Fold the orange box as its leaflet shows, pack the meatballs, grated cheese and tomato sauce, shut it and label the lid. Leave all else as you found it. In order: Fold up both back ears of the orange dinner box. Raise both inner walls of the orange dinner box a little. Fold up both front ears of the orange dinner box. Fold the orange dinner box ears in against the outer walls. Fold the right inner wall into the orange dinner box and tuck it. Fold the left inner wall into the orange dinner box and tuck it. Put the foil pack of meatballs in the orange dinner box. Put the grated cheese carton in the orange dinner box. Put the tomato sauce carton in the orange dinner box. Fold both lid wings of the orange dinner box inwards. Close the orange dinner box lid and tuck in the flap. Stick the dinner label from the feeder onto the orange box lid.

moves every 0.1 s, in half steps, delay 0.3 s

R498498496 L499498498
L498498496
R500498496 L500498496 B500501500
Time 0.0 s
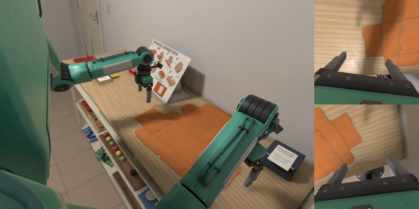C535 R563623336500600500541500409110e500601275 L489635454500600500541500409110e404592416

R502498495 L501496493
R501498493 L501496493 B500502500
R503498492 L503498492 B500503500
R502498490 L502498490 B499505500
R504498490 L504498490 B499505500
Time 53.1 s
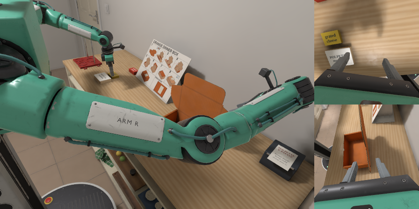C535 R579606390452571552574502567051e523576318 L433636527506599511519509402091e341551522

L442522557495586509500
L448520551497580508500
L461514536498560505500
L474506522499538503500
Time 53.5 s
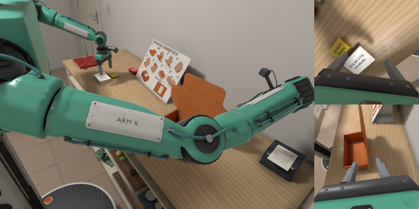C535 R579606390452571552574502567051e523576318 L420642540504600503456505410101e335548520

L487502510501518502500
hold
hold
L499496498500500500500
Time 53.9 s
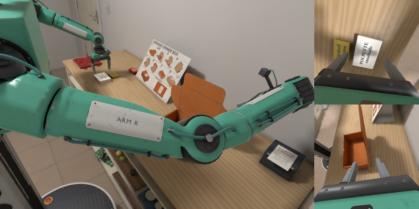C535 R579606391452571552574502567051e523576318 L412645549500600500421500439101e333547519

hold
hold
L497516497
L494538501500500500497
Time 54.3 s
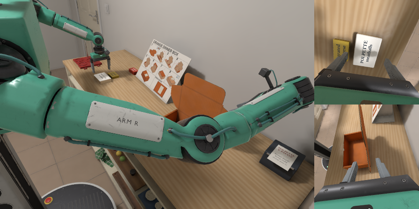C535 R579606390452571552574502567051e523576318 L411646550500600500419500441101e334547519

L492558501
L494566501
L495556498
L497534499
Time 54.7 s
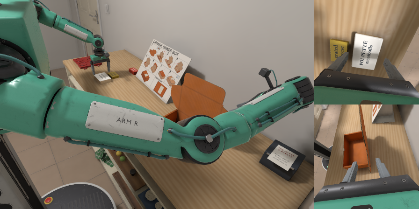C535 R579606390452571552574502567051e523576318 L411651550500600500419500441098e335549520

L497512499
L498502496
hold
L499498498500500500497
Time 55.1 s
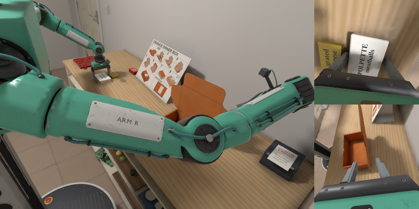C535 R579606391452571552574502567051e523576318 L410662550500600500419500441098e339553521

hold
L499496498500500500497
hold
L498496496500500500497
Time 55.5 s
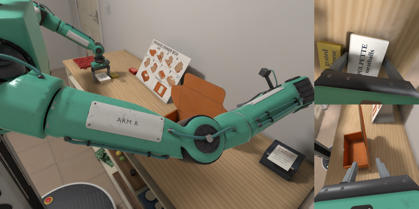C535 R579606390452571552574502567051e523576318 L410662550500600500419500441095e339553521

hold
L499498498502500499497
hold
L499498498500500500497
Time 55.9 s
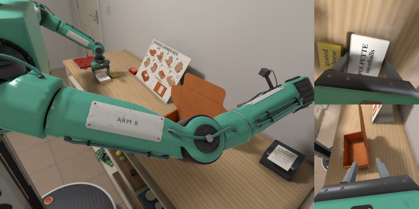C535 R579606390452571552574502567051e523576318 L410662550500600500419500441089e339553521

hold
L499498498500500500497
hold
hold
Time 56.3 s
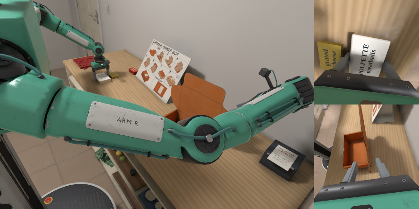C535 R579606390452571552574502567051e523576318 L410662550500600500419500441085e339553521

hold
L498486496
L500472496
L504450494
L507434486500496500500
L524440464500490500500
L540454442500482500500
L557468424500476500500
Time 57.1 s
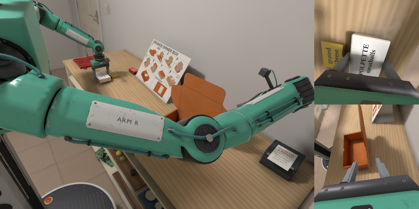C535 R579606391452571552574502567051e523576318 L410655550500600500419500441085e336549520

L565474412500472500500
L566478409500472500500e539518516
L564478410500472500500e548520516
L565476407500470500500
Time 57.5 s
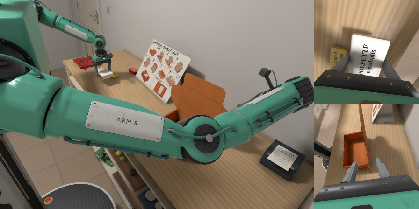C535 R579606390452571552574502567051e523576318 L420646536500600500429500429085e338551521

L563478408500470500500
L564480410500470500500
L566482409500470500500
L566482411500470500500
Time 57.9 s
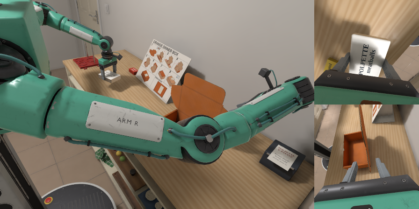C535 R579606390452571552574502567051e523576318 L432643520500600500444500417085e345554523

L567482413500470500500e590530507
L569484412500472500500e597526504
L572484413499472498500
L572488413499470498500
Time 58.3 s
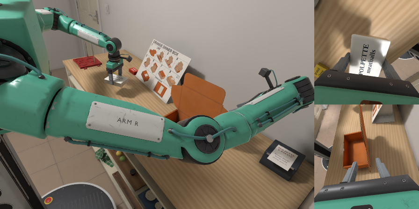C535 R579606390452571552574502567051e523576318 L447639500500600501464500407085e360560526

L571490417500470500500
L573490417500472500500
L576490418500472500500
L575494420500470500500e607524465
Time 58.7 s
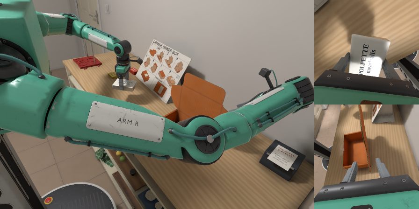C535 R579606390452571552574502567051e523576318 L462637482500600500485500401085e381567526

L576496422499470498500e606522457
L579498421501472497500e603522452
L580498422501472497500
L579500425500470500500
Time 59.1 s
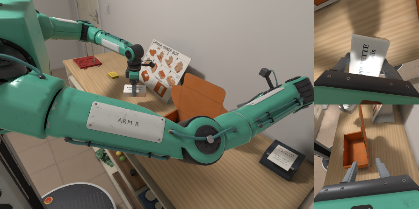C535 R579606390452571552574502567051e523576318 L478636465499600500507500400085e403573519

L582502426500470500500
L582502426499472498500
L582502426501472497500e583510425
L582502426501470497500e581504420
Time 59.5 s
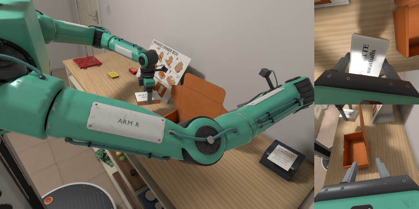C535 R579606390452571552574502567051e523576318 L496636448499600500529500404085e425578508

L582502426499470498500e577502415
L577502430499472498500
R496498500 L570500435501474497500
L554500453501482497500
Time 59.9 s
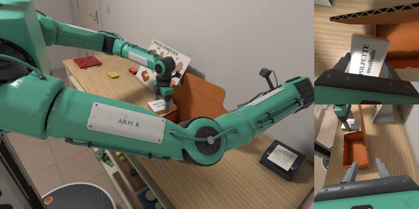C535 R579606390452571552574502567051e523576318 L514637431499600500549501413085e443581492

L534498473499488498500
L513498490
hold
L496498502
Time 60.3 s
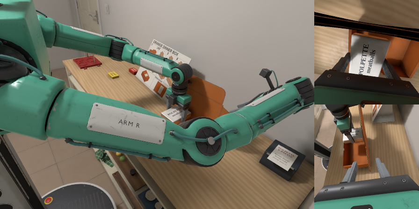C535 R579606390452571552574502567051e523576318 L530638417499600500565501424085e456581473

hold
hold
hold
L497496503
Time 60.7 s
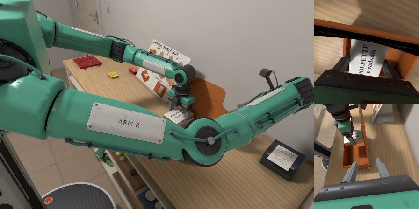C535 R579606390452571552574502567051e523576318 L531638416500600500566500425085e456581472

L495496504
L495496504
hold
hold
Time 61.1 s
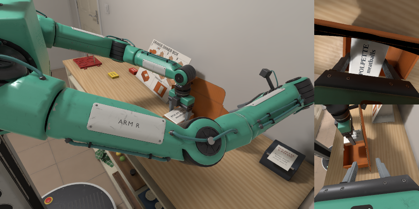C535 R579606390452571552574502567051e523576318 L531638416500600500566500425085e456581472

hold
L497518499
L497544499500498500500
L497566499
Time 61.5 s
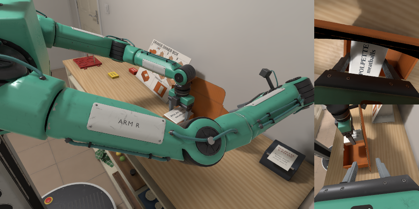C535 R579606390452571552574502567051e523576318 L531638416500600500566500425085e456581473

L497574499
L496572500e498526479
L496560502
L496540502
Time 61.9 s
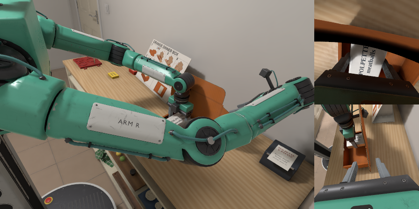C535 R579606390452571552574502567051e523576318 L531649416500600500567500426085e455585471

L496522500500500500505
hold
hold
hold
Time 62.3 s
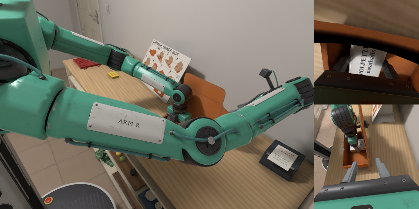C535 R579606390452571552574502567051e523576318 L531661416500600500567500426085e454591468

L498498501
hold
hold
hold
L498482501
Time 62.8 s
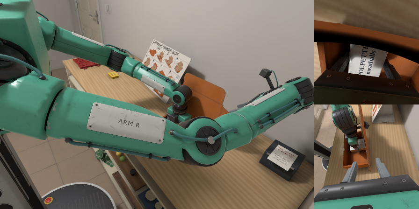C535 R579606390452571552574502567051e523576318 L531662416499600500567500426090e454591467

L498462501
L498432501
L494410502
L491392510e508452529
L483394522e503450538
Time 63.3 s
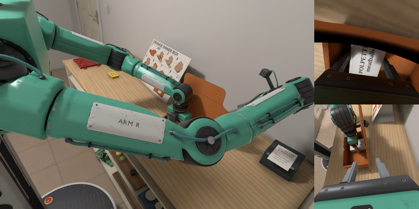C535 R579606390452571552574502567051e523576318 L531657416500600500567500426090e455588469

L474400537500502500500
L463408551
L453428563
L448450572500500500500
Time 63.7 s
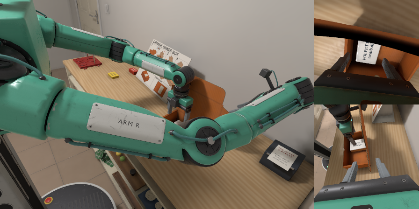C535 R579606390452571552574502567051e523576318 L530638418500600500567500426090e455581475

L441478582502502499500e444486572
L435500586502502499503
L433512592
L433516592500502500500
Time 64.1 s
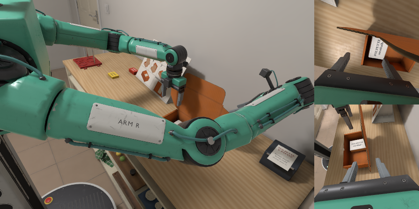C535 R579606390452571552574502567051e523576318 L521622431501600500566500425090e448575489

L431516594
L433516592
L433516592500502500500e415494549
L434516591e413488546
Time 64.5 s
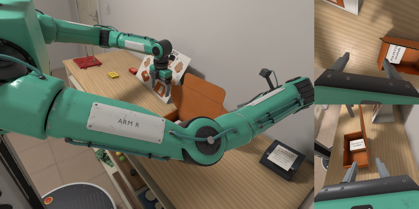C535 R579606390452571552574502567051e523576318 L506624453502600501565500424093e426575508

L433518592502502499500
L433516592
L433516592502502499500
L433516592502502499503
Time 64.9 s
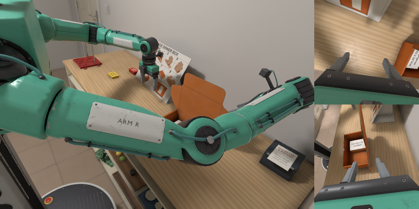C535 R579606390452571552574502567051e523576318 L493628471502600501564500423093e411574517

L433516592
L433516592500502500500e419476515
L434516591
L433516592502502499500
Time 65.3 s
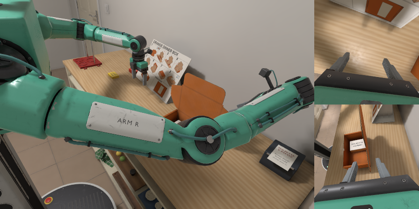C535 R579606390452571552574502567051e523576318 L477632493503600503563500422096e385570524

L434516589
L434516591
L434516591502502499500
L435514588
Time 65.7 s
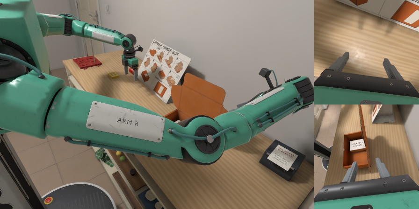C535 R579606390452571552574502567051e523576318 L465636511503600503562500421096e372566526

L434514589
L433516592502502499500
L433516592
L435514588502502499503
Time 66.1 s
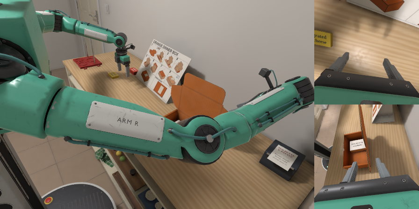C535 R579606390452571552574502567051e523576318 L451639531504600503561500421096e358562525

L437514588
L440514580
L456508560502500499500
L473504538
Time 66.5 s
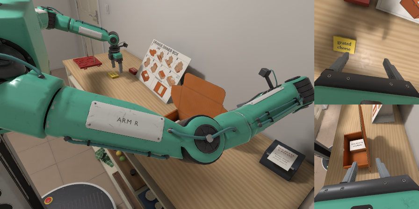C535 R579606390452571552574502567051e523576318 L437643552504600504560500420096e349558524

L487500514
hold
hold
hold
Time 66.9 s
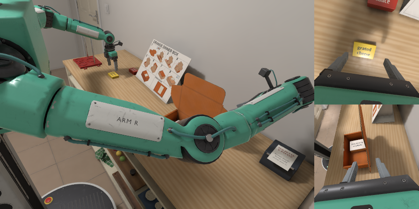C535 R579606391452571552574502567051e523576318 L428646565505600504559500419099e347557524

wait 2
L500496496
L502496495
L500496496
hold
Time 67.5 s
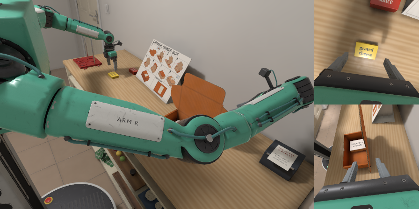C535 R579606390452571552574502567051e523576318 L427646566505600504559501420099e347557523

hold
L498516501
L499538503500500500497e519512503
L499558503e528520505
L497566503
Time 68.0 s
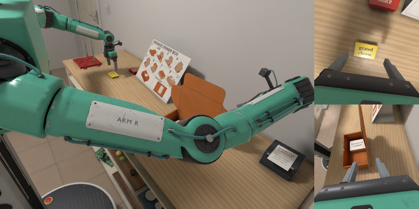C535 R579606390452571552574502567051e523576318 L427646566505600504559501420099e347557523

L496554502
L497532499
L498512496
L498502496
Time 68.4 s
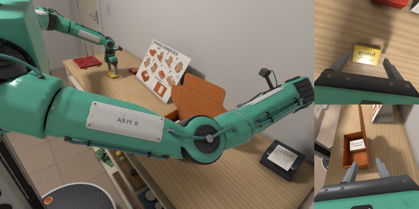C535 R579606390452571552574502567051e523576318 L427658567505600504559500419096e351561524

hold
L499498498502500499497
hold
L498496496500500500497
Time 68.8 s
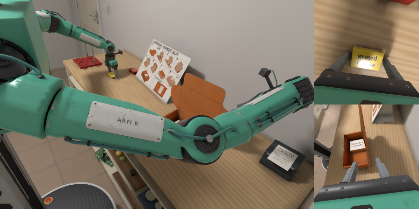C535 R579606390452571552574502567051e523576318 L427662567505600504559500420096e352563524

hold
L499496498500500500497
hold
L499498498500500500497
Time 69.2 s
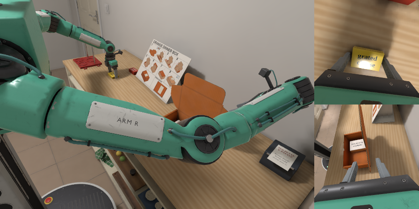C535 R579606390452571552574502567051e523576318 L427663567505600505559501419090e352563524

hold
L499498498500500500497
hold
L498496496500500500497
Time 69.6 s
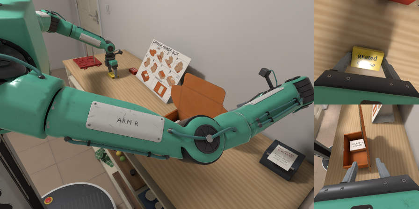C535 R579606390452571552574502567051e523576318 L427662567505600504559501419084e352563524

hold
hold
hold
L499484498
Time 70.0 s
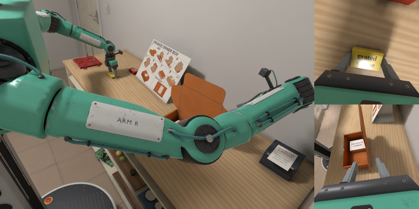C535 R579606390452571552574502567051e523576318 L427663567505600504559500419079e352563524

L501470497
L503450492
L508438483
L523442462
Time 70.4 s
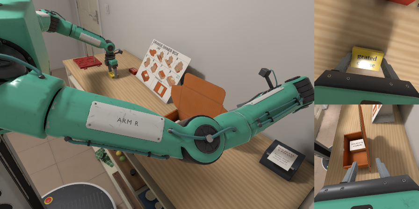C535 R579606391452571552574502567051e523576318 L427661567505600504559501420079e352562524

L541458437
L552472419
L558478410500498500500
L560482405
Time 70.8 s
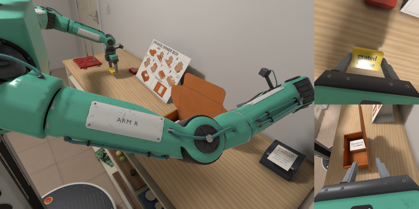C535 R579606390452571552574502567051e523576318 L431650561505600504559501419079e349558524

L561482404e540512507
L560480405500498500500
L561480404
L561482404
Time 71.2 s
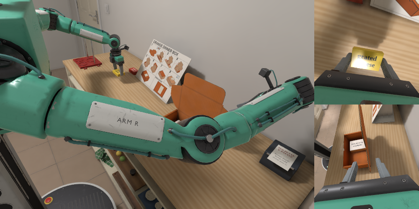C535 R579606390452571552574502567051e523576318 L445645540505600505560501420079e354560525

L560482405499498498500
L561482402
L561484404
L561484404e583526495
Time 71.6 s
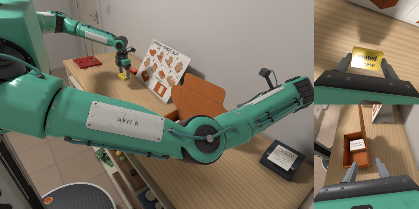C535 R579606390452571552574502567051e523576318 L456642522505600505561501421079e361563526

L560486405500498500500e586524492
L560488405e590522488
L560490405e594524482
L561490404
